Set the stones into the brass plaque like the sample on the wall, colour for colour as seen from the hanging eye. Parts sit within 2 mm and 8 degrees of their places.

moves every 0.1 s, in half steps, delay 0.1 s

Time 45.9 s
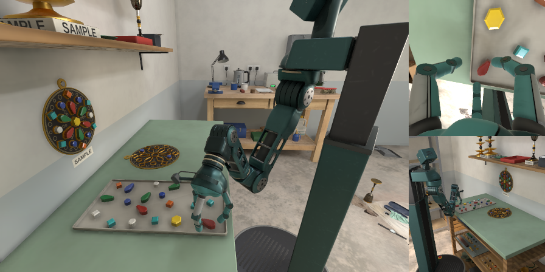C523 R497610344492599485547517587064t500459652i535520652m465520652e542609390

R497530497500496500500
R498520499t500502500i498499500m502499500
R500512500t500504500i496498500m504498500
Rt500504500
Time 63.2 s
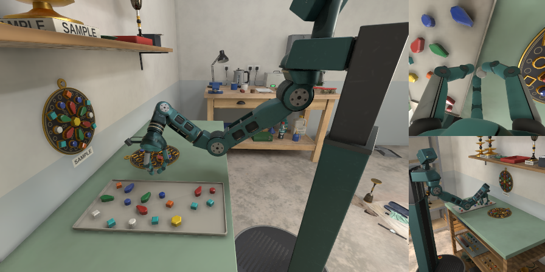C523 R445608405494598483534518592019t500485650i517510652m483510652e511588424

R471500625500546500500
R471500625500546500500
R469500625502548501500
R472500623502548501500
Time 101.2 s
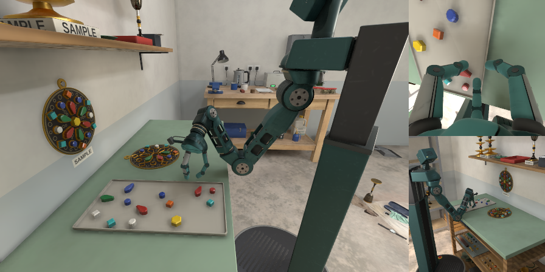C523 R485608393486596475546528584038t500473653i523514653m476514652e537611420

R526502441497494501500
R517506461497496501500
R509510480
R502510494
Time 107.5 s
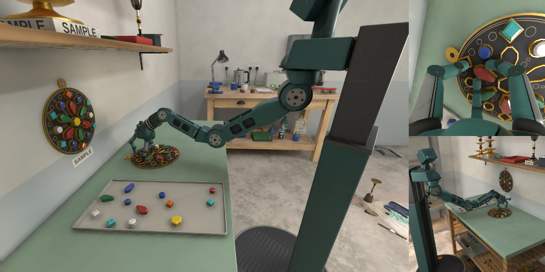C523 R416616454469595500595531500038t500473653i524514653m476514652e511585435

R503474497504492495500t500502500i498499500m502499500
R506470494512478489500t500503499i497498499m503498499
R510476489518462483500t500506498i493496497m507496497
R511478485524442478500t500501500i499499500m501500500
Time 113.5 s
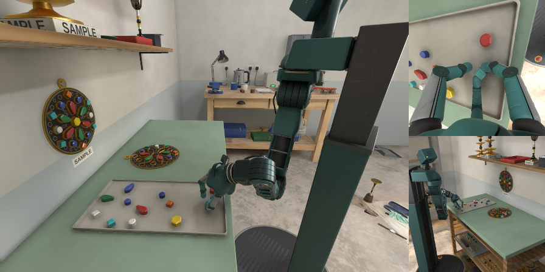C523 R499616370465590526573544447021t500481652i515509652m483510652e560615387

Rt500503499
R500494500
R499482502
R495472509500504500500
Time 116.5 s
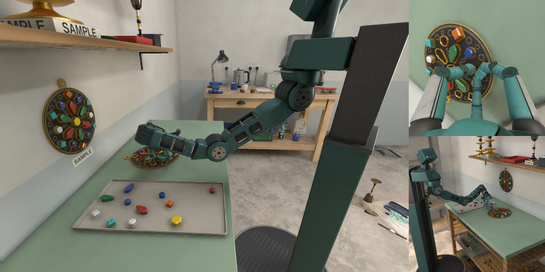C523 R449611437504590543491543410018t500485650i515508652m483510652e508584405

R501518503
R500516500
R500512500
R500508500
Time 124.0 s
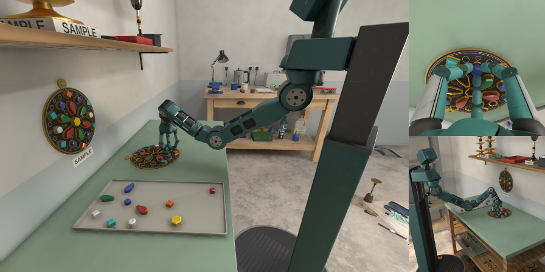C523 R450616468500600500528500404017t500483652i515508652m485508652e512587434

Rt500499500i501500500m499500500
Rt500499500i501501500m499501500
Rt500498500i502501500m498501500
Rt500498500i502501500m498501500
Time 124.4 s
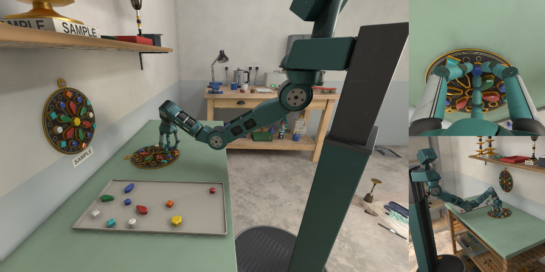C523 R450616468499600500528500404020t500482652i516509653m484509652e512587434

Rt500498500
Ri502501500
Rm499501500
Rt500499500
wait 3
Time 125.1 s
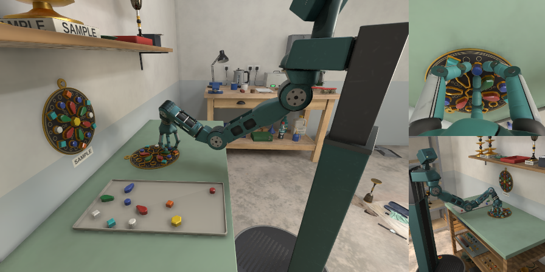C523 R450616468499600500528500404026t500479652i519511653m482511652e512587434

R501486496
R503474491500498500500t500497500i503502500m497502500
R505468472500490500500t500494500i505503500m495503500
R511472449501482498500
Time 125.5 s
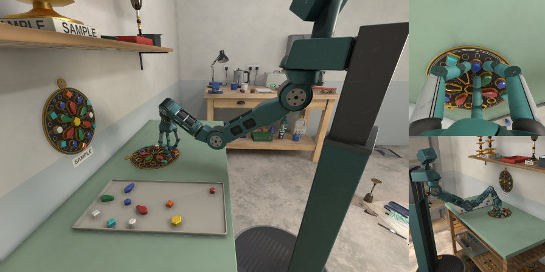C523 R450613467499600500530500405029t500477652i520511653m481511652e512587434

R516480419501474498500
R522488396498466499500
R526492378498460499500
R528496372500456500500
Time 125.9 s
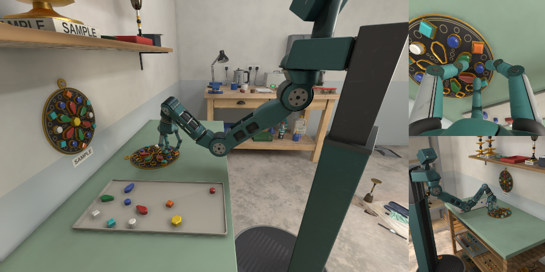C523 R454609448499600500549500413038t500473652i524514653m477513652e514591426

R527500368500456500500
R526500370499456497500
R526500370499456497500
R526500370498456499500
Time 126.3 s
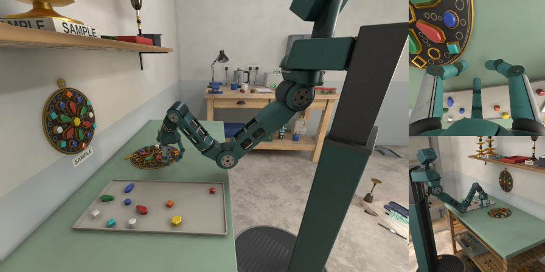C523 R460608420500600500575500434038t500473652i524514653m477513652e519598413

R527500368498456499500
R528500370498456499500
R528500370498456499500
R526500370498456499500
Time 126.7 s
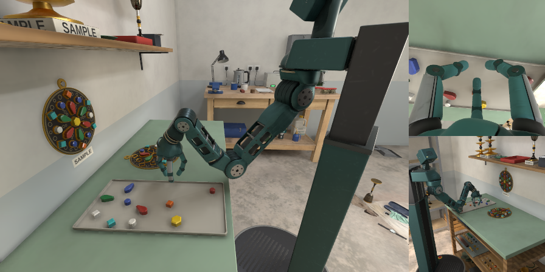C523 R466609392500600500592500462038t500473652i524514653m477513652e523600400

R526498370500456500500
R526498372500458500500
R524500384498462499500
R520502401498466499500
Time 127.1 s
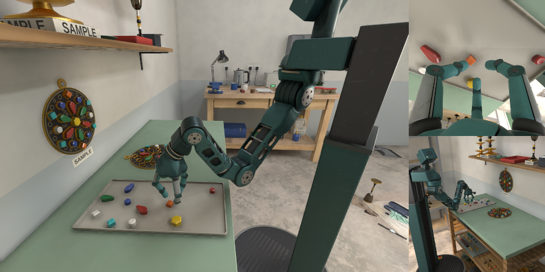C523 R471608364500600500600500493038t500473652i524514653m477513652e528599387

R515504429498474499500
R509506453498484499500
R506508477
R503508492
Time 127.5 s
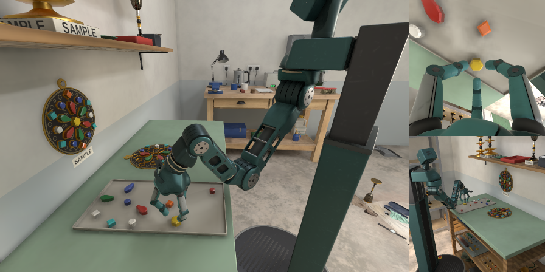C523 R474609350500600500600500510038t500473652i524514653m477513652e530597380

R500506500500500500500
hold
hold
hold
R499516502
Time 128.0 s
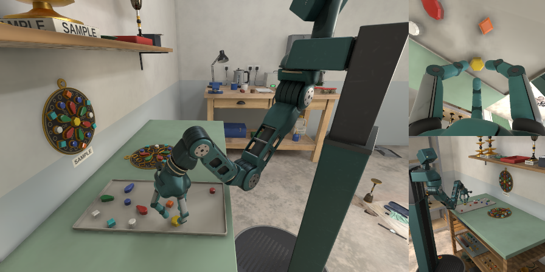C523 R474610350501600500600499510038t500473652i524514653m477513652e530598380

R499530504499500502500
R499530504
R499518502t500502500i497498500m502499500
R500510500t500507500i495497500m504498500
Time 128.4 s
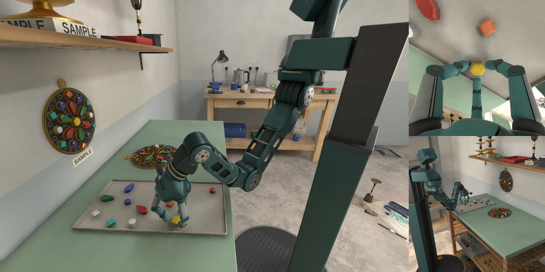C523 R474615350500600500600500510038t500473652i524514653m477513652e532600382

R500506500t500509500
Rt500504500i495497499m504498500
Rt500503500i496498500m504498500
Rt500501499i498499499m502499499
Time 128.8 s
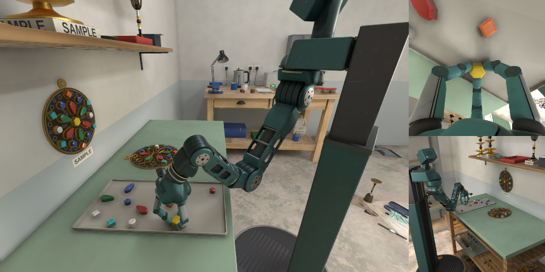C523 R474617350500600500600500510027t500479652i519511653m480511653e533601382

Rt500505498i494496497m505497497
R500498500t500506498i493496497m506496497
R499486502t500505498i493496497
R497474508500502500500
R491468522500510500500
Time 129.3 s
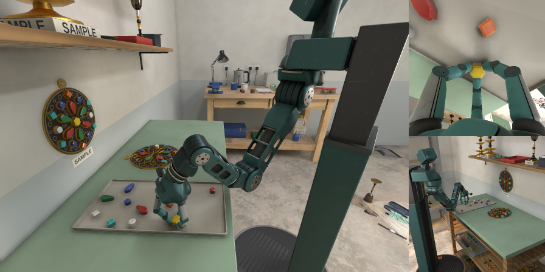C523 R474616350500600500600500510026t500480652i518511652m481511652e533600382

R484470541500518500500
R474476567500528500500
R463484591500538500500
R457490610500546500500
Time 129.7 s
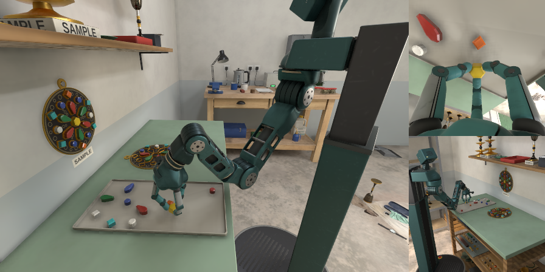C523 R471610359500600500600500497026t500480652i518511652m481511652e528598384

R454496620500550500500
R453500621500550500500
R454500620500550500500
R454500620502552501500
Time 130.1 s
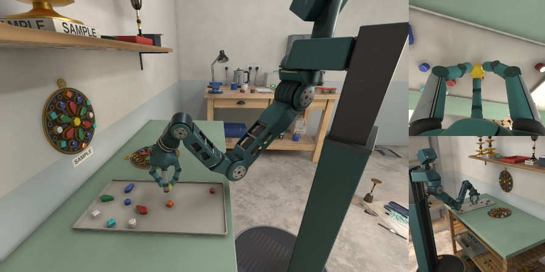C523 R461608384500600499593500462026t500480652i518511652m481511652e522597394

R453500621502552501500
R453500621502550501500
R453500621500550500500
R453500621500550500500
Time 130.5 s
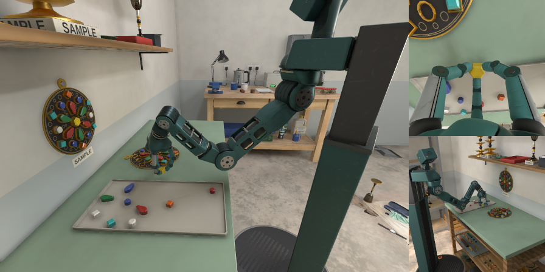C523 R451609410500600499572500430026t500480652i518511652m481511652e514592405

R454500620502550501500
R454498620502552501500
R455498618502550501500
R459500604502544501500
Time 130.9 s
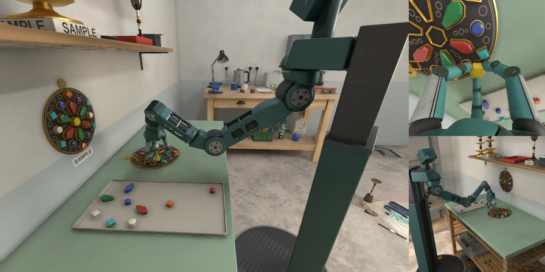C523 R441609436500600499540499409026t500480652i518511652m481511652e506582418

R468502584501536503500
R477504558501524503500
R487508534502514501500
R494510513
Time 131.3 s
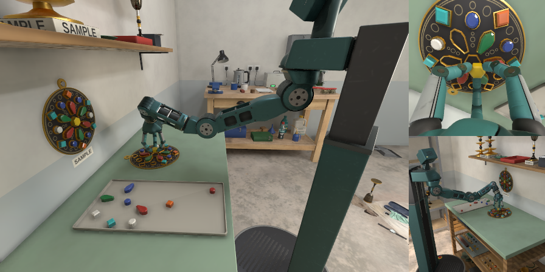C523 R434609454500600500515500401026t500480652i518511652m481511652e500568427

R497512503
R500510500
R500506500i494496497m505495497
Ri494496497m505495497
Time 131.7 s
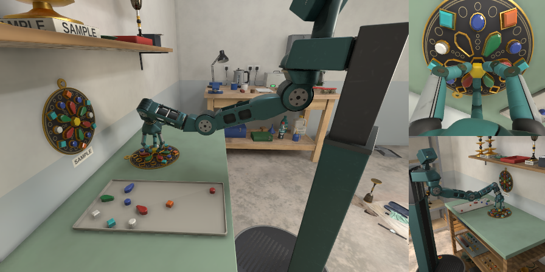C523 R433612456500600500512500401026t500480652i518511652m481511652e499567428

Ri494496497m505495497
Ri494496497m505495498
Ri494496497m505495498
R501502498i494496497m505495498
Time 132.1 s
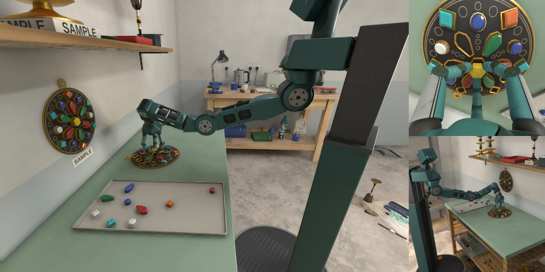C523 R433612456500600500512500401025t500480652i518511652m481511652e499567428

R501508498i494496497m505495497
R503514497i494496497m505495497
R503516499i494496497m505495497
R500516500i494495497m505495498
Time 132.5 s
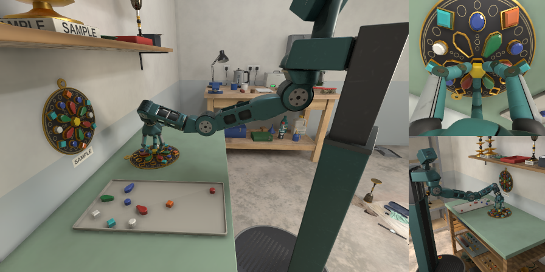C523 R433614456500600500512500401025t500480652i518511652m481511652e500568428

R500512500i494495497m505495498
R500508500t500504498i496497498m504496498
R500504500t500501499i499499499m501499499
Rt500499500i501500500m499500500
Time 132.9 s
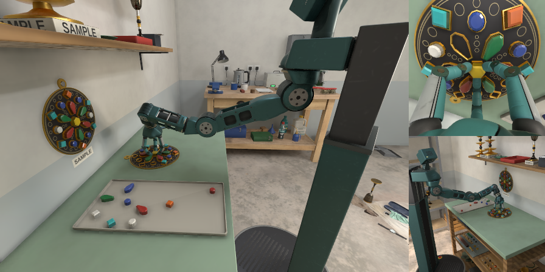C523 R433616456500600500512500401026t500480652i518510652m481511652e500569428

Rt500499500i501501500m499501500
Rt500498500i502501500m498501500
Rt500498500i502501500
Rt500498500
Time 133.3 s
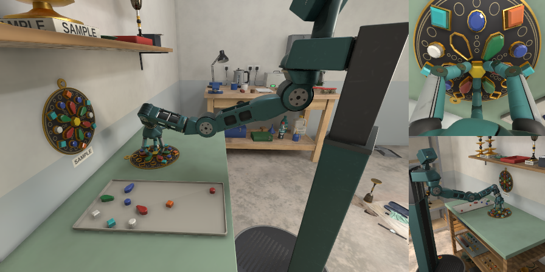C523 R433617456500600500512500401029t500478652i520511652m479512652e500569428

Rt500497500
Ri501501500
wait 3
R501488498
R502474494i499500500
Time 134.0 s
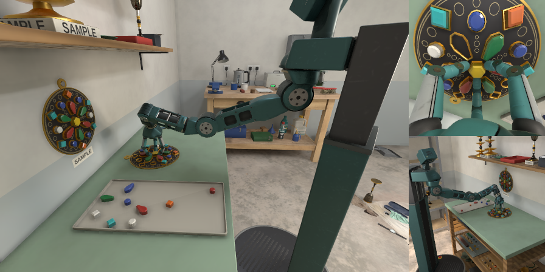C523 R433616456500600500512500401034t500475652i522513652m478513652e500569428

R505470485501494503500t500502500i496498499m503498499
R512474470501488503500t500501500i499500500m500500501
R523480444503480503500t500502500i497498499m503498499
R530484422507472504500t500499501i501501501m499501501
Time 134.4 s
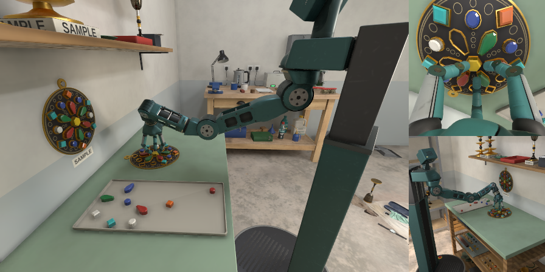C523 R434611453498600501516501401031t500476652i520512652m480512652e501572426

R537490401509464505500
R542494387508460507500
R545496382508458507500
R545498382510458508500
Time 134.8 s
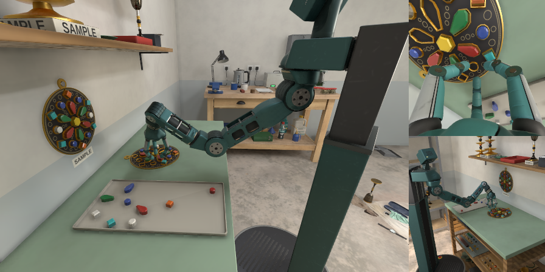C523 R442609432493600506540508409032t500475653i521512653m479512652e509587414

R545498382510456508500
R545498384508456507500
R543498384508456507500
R543500384508458507500
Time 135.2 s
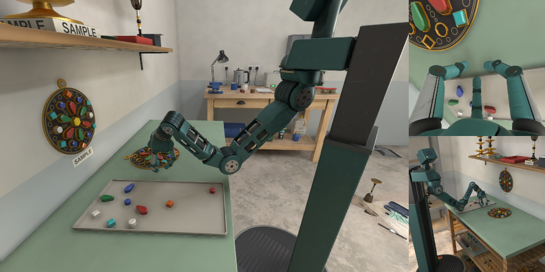C523 R451608407484598510566518427033t500475653i521512653m479512653e521598401

R545500384508458507500
R544498388508458507500
R538500399509462505500
R532502416507468504500
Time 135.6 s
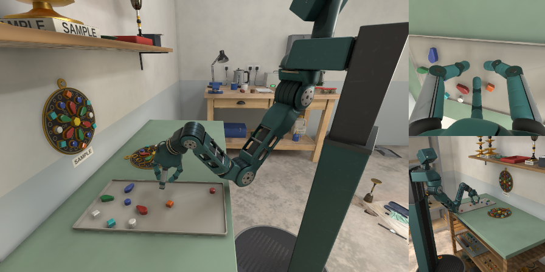C523 R461608382475596510584526453033t500475653i521512653m479512653e531603390

R523504438503478503500
R516506459501486503500
R509508480499492502500
R502508494
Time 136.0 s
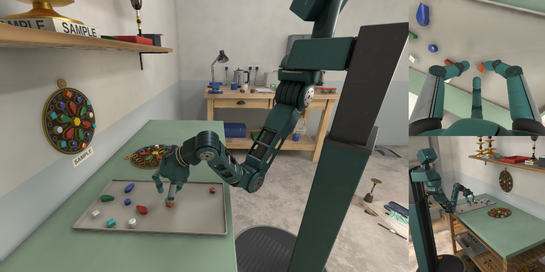C523 R466608368471595510590531470033t500475653i521512653m479512653e537605385

R499506502
R499502502
hold
hold
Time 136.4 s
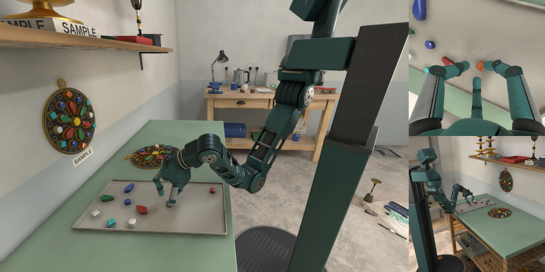C523 R466610367470595509591531471033t500475653i521512653m479512653e538606386

R495506503
R492514504503500499500
R492522506
R492524504
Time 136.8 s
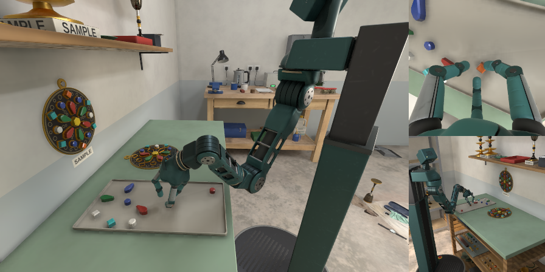C523 R465612368471595510591531471033t500475653i521512653m479512653e538606386

R495520503
R499514502t500504500i497498500m503498500
R500508500t500506500i495497500m505497500
R500504500t500506500
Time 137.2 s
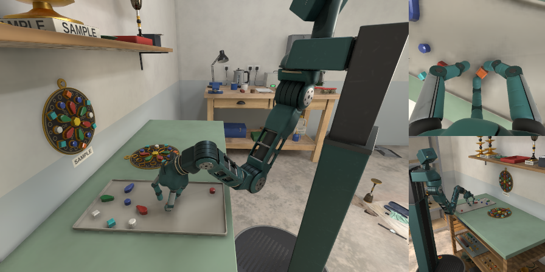C523 R464615368471595510591531471030t500477653i520511653m480512653e539607387

Rt500502499i498499499m501499499
Rt500505498i494497497m505497497
R500500500t500505497i492496496m507496496
Rt500505498m507496497
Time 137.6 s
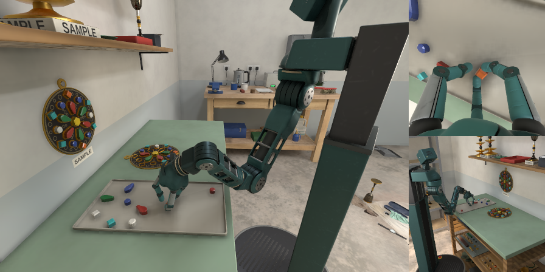C523 R464616368471595510591531471020t500483652i516509652m483510652e539607388

hold
R500498500
R499486502
R496472505
R487468521500502500500
